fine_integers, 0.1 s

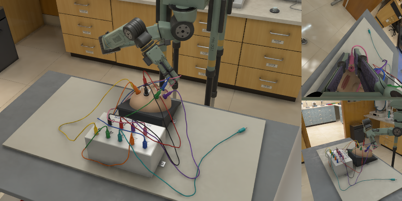R 594 76 138, 7 68 -73, 73 46 50, 12. Base. Camera 1649 409 896, -73 -30 -62, -37 93 -2
59415,7602,13797,-11315,-24831,-10156,1227,0,0,0

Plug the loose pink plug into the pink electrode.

59626,7450,13610,-11334,-24840,-10145,0,1,2,0
